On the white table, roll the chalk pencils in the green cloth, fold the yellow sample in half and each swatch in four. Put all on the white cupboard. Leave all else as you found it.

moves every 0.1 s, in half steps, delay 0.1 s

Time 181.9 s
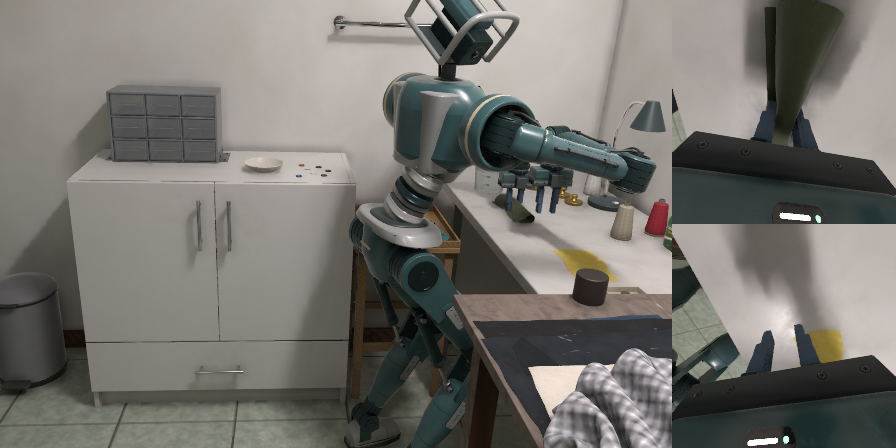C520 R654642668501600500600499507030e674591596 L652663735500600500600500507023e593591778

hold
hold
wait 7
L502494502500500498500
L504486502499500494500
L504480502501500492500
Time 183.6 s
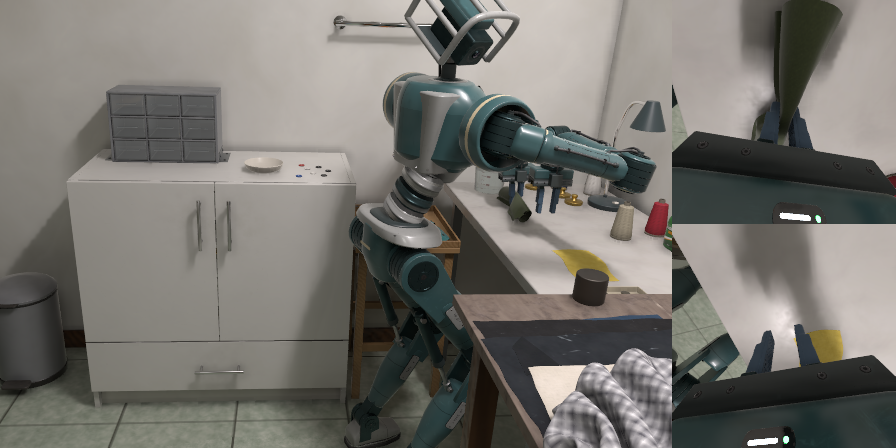C520 R654642668501600500600499507030e674591596 L653657736508600500599492507013e590588780

L529498509502500480500
L536498512502500480500
L542498515502500480500
L548498516502500480500
L554498516502500480500
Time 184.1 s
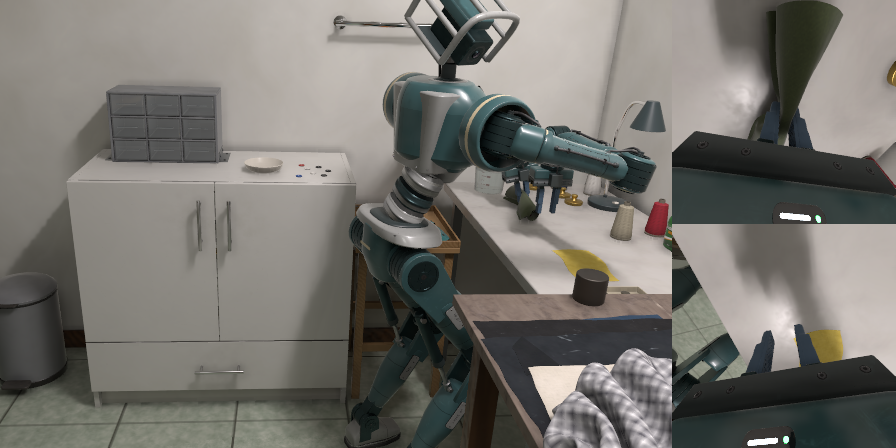C520 R654642668501600500600499507030e674591596 L662656739526596502596474507013e588589781

L556498517502500480500
L557498519502500480500
L558496517502500480500
L558496517502500480500
L554496518502500480500e513504492
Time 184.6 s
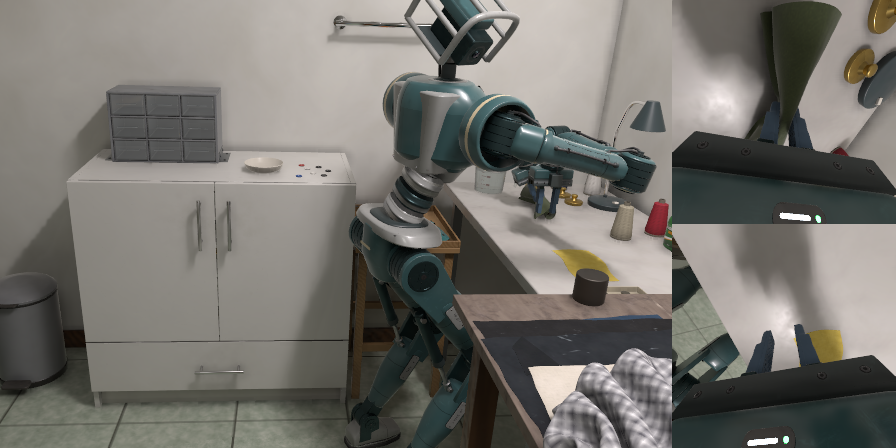C520 R654642668501600500600499507030e674591596 L678656744544590503590456506013e590591779

L550496516501500478500
L546496513501500478500
L540498511502500480500
L533496510502500480500
L525496507502500480500
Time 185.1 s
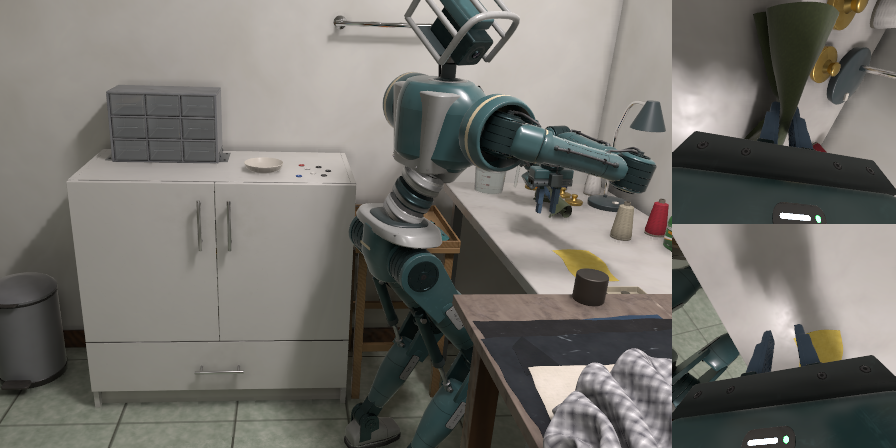C520 R654642668501600500600499507030e674591596 L691655748561579504579439505013e593594777

L517496504500500482500
L508498503501500488500
hold
L500498500
hold
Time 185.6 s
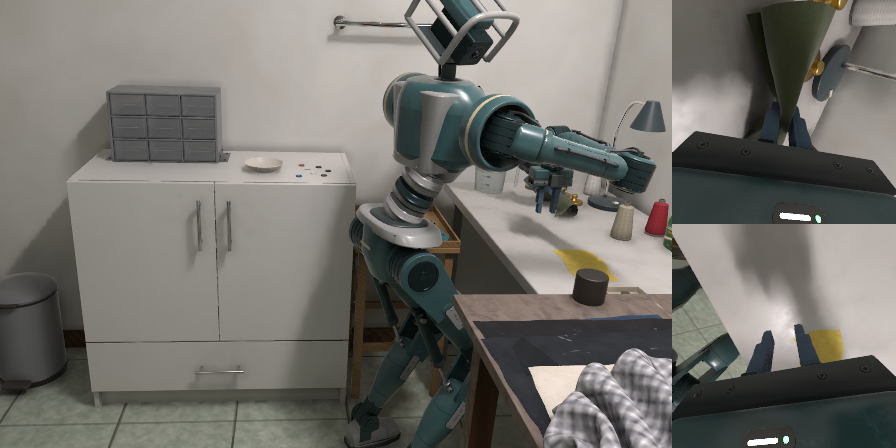C520 R654642668501600500600499507030e674591596 L695654749571571505570429505013e591597777

R500500500502500500504
R505502505510500501500
R512504515520500502508
R521506522525500503500
R528508529527500503504
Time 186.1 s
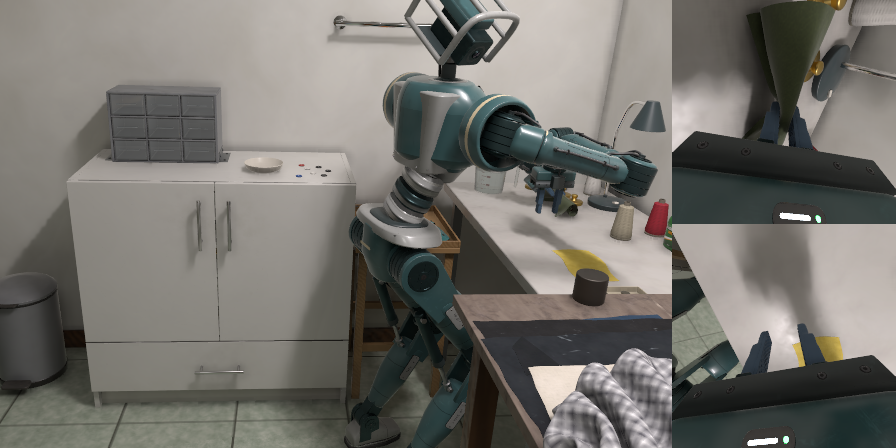C520 R656643670500599510600499507038e673592592 L695654749571571505571429505013e591597777

R535510538526500501500
R541510543526500501503
R548510545527500503500
R550512546527500503504
R550512546524500501500
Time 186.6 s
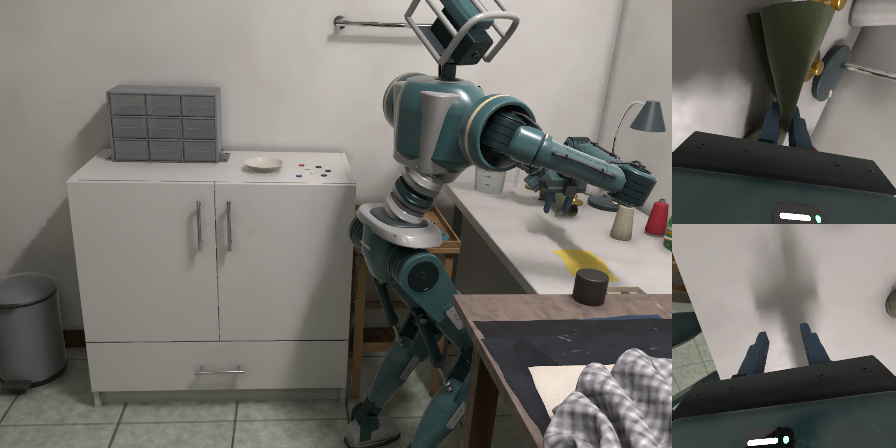C520 R667645681498594534600500507049e671597587 L695654749571571505571429505013e591597777

R548510547524500501504
R546510547527500503500
R543510543527500503503
R537506538526500501500
R532504532526500501504e492518499
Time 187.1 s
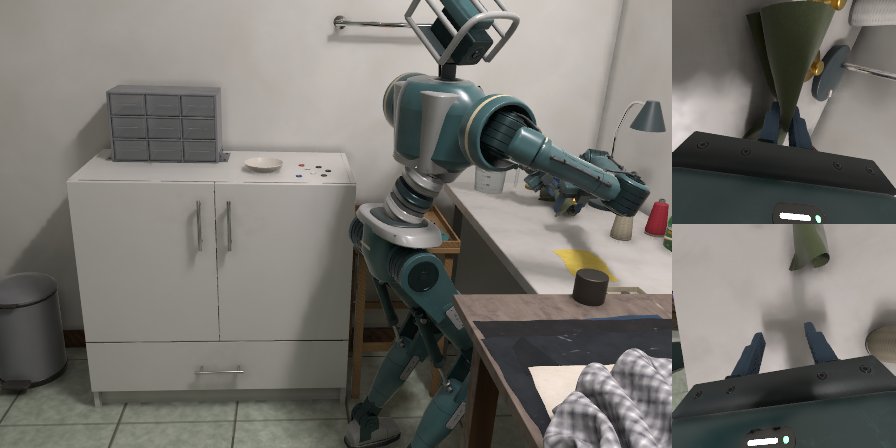C520 R680649693496583555600500507056e669603589 L695654749571571505571429505013e591597777

R523502523526502501500e491516491
R514500514524502501500
R507500507516500500500
hold
hold
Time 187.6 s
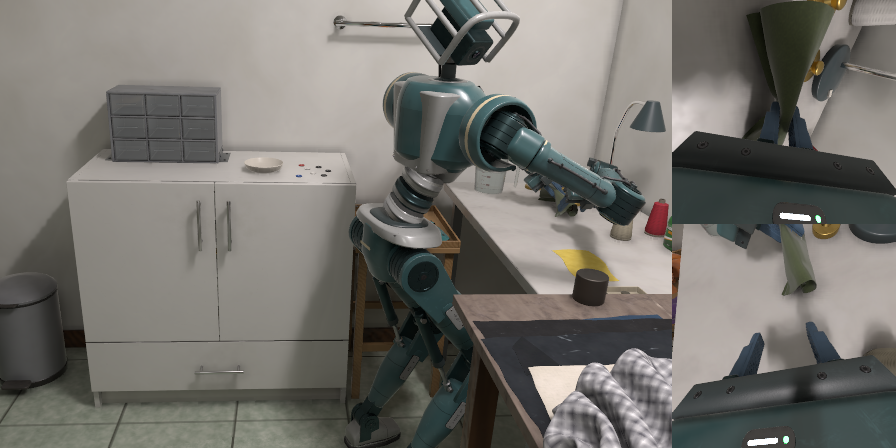C520 R685649697496571570600499507060e666607587 L695654749571571505571429505013e591597777

hold
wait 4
R495498495490500499500 L496500500499500510500
R488496487480500498500 L492500499498500520500
R482494482478500499500 L489496495499500522500
R475492477478500499500 L485496494499500522500
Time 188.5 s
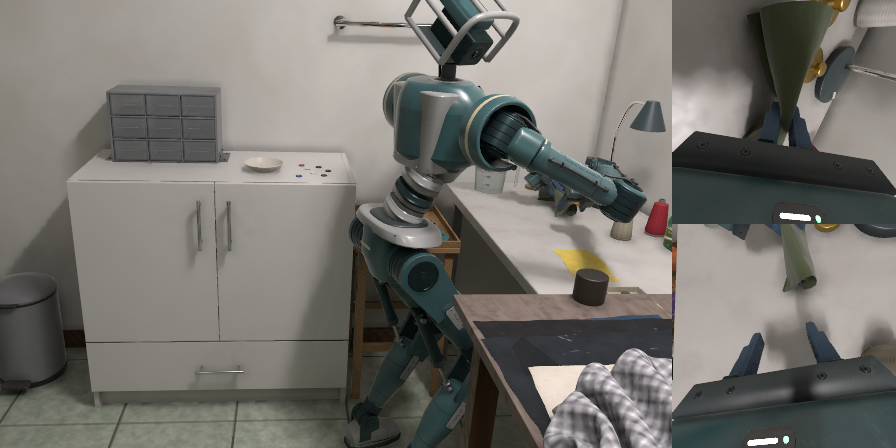C520 R683648696496576565600499507060e668605588 L694654749565576505576435505013e593595777

R467488474476500499500 L483496492499500522500
R463486474476500499500 L481494492499500522500
R461488474478500499500 L479496492499498524500
R461490474478500499500 L479498490499500524500
R463494478478500499500 L476500489499500522500
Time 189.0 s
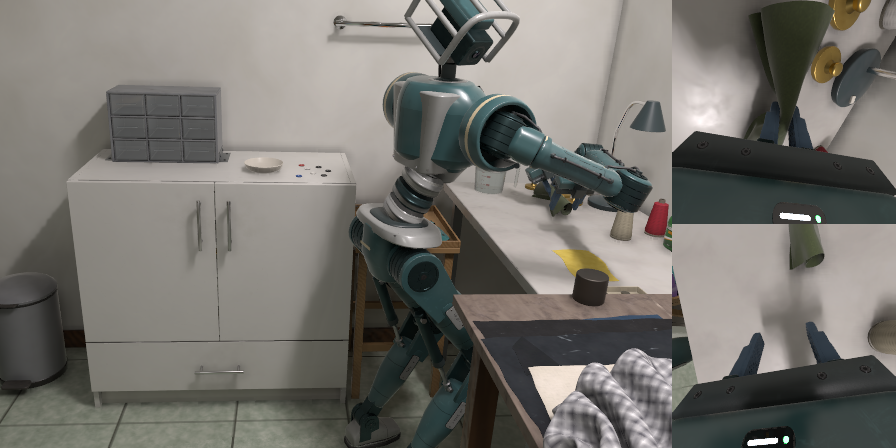C520 R674645690497588547600500507060e670600589 L689653747547588504588453507013e597590776

R466496482478500499493 L472502487499500522500
R466498488478500499500 L466502484499500522500
R467500492480500498493 L462502482499500522500
R467502494482500498493 L459502481499500522500
R467502492482500498500 L457502479497500523500
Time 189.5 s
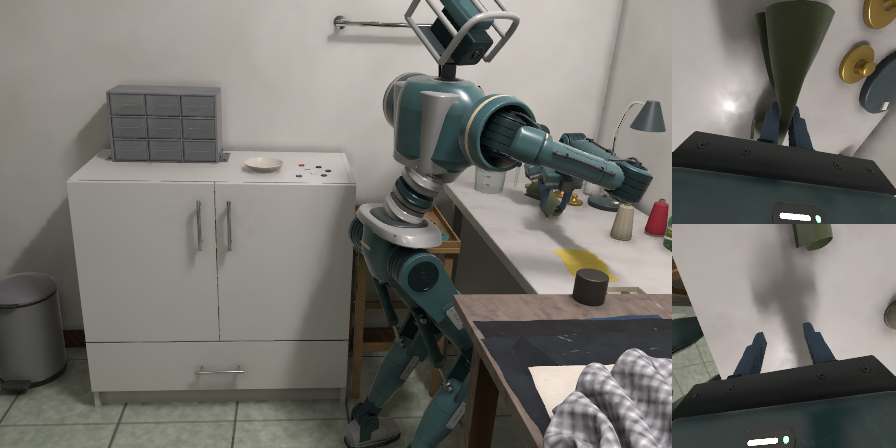C520 R665644685499596528600499507053e672596595 L681653743527596502596473507013e600588774

R465502492482498500493 L461500480497500525500
R467500494482498500500e506486534 L466500484499500524500
R471500493482500498493 L474502487499500522500
R475500493482500498500 L481502490499500522500
R481500494482500498493 L489502493498500520500
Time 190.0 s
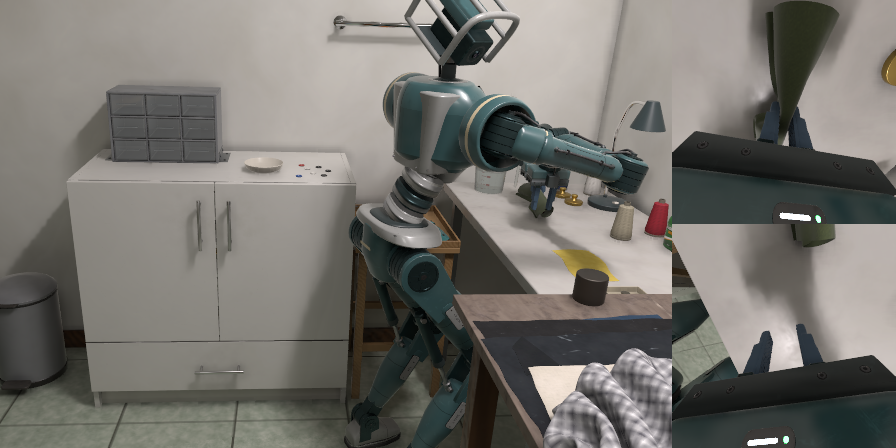C520 R656645683500599511600499507032e674594605 L671654738506600500600494507013e603587773

R489500495482500498500 L496506497500500518500
R496500497 L500512498500500518500
L502514498498500518500
L502514498498500518500
L502514500500500516500
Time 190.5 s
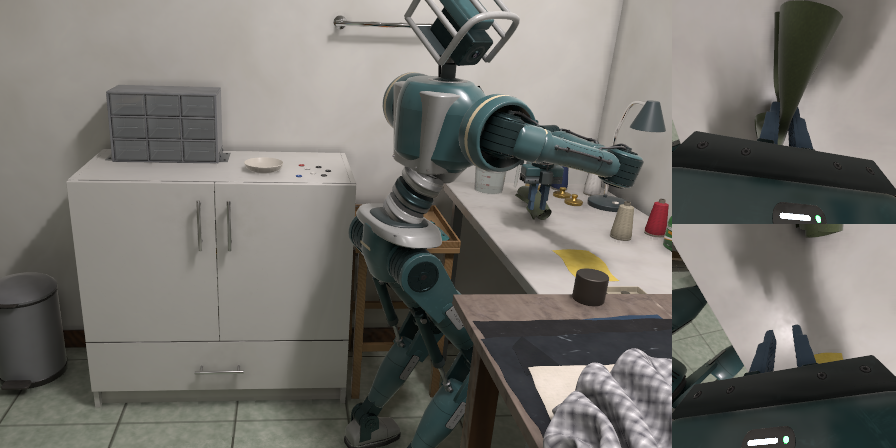C520 R653645682501600500600499507025e674592611 L670656737487599499599513507013e609588767

L506512499500500516500
L510510501500500514500
L514510500500500514500
L514510502500500514500
L512508501500500514500
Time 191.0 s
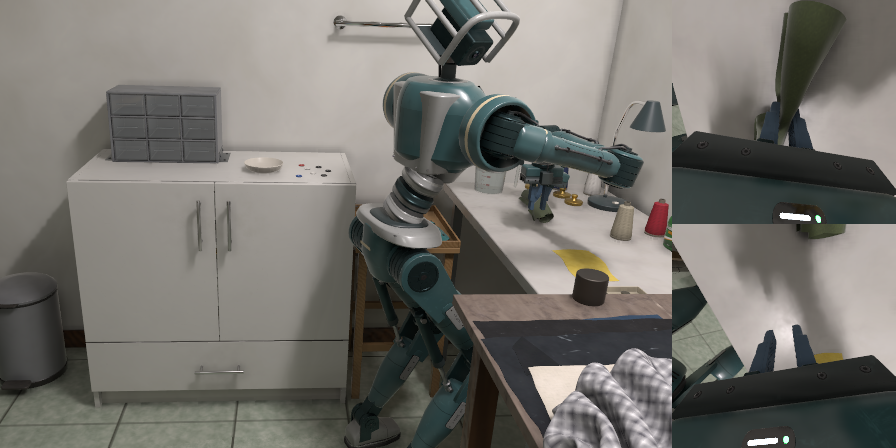C520 R653645682501600500600499507025e674592611 L672659737472596498596528507013e617590758

L508504501500500514500
hold
L502500500500500502500
hold
L500500500
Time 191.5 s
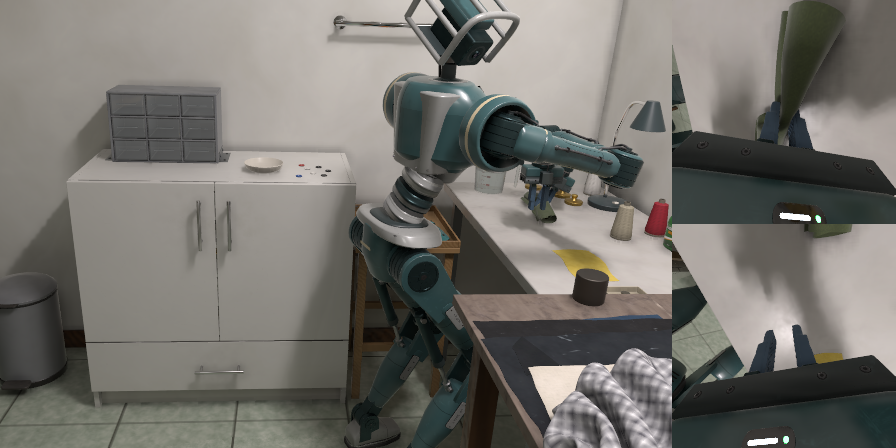C520 R653645682501600500600499507025e674592611 L674660737463593498592537507013e622592749

L500500500500500500508
L502500500500500496500
L506500499501500490510
L508498501501500488500
L510498501501500490513
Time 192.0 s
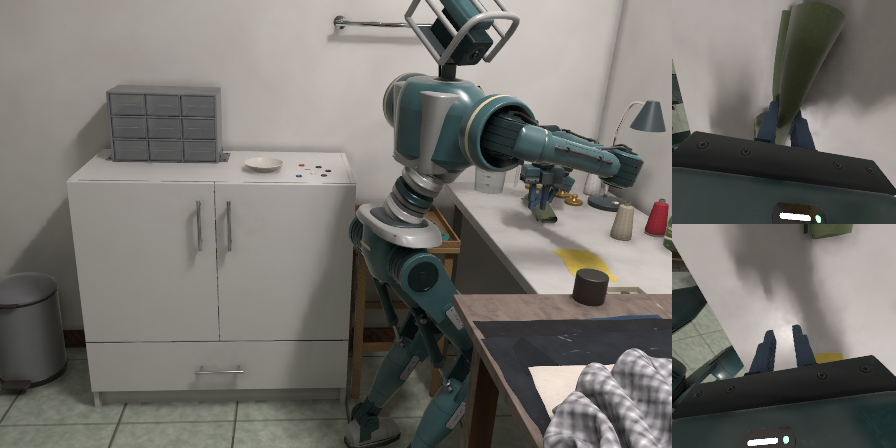C520 R653645682501600500600499507025e674593611 L674660737466594498594534507022e621591751

L510500501501500490500
L510500501501500490509
L510498501499500490500
L508498501499500492506
L508500501501500492500
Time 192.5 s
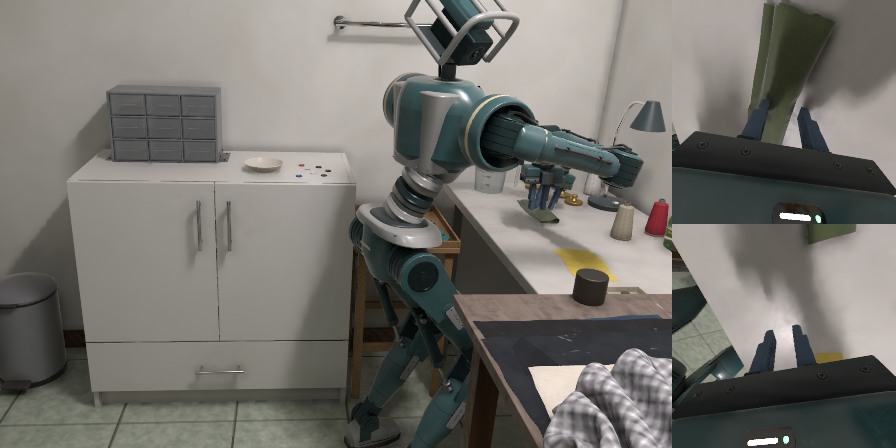C520 R653645682501600500600499507025e674592611 L677660737475597498597525507041e619591754

L508500499501500492505
L506500499501500492500
L506500501501500492506
L504500502501500492500
L504498500499500492503
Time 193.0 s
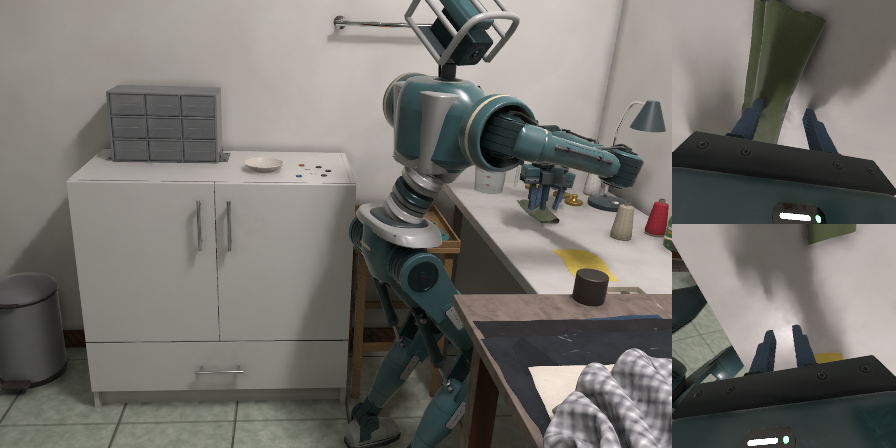C520 R653645682501600500600499507025e674592611 L679660737483598499598517507058e618590757

L502494500499500492500
L502488500501500492503
L502480500501500492500e492482515
L500474500501500492503
L500470500501500490500
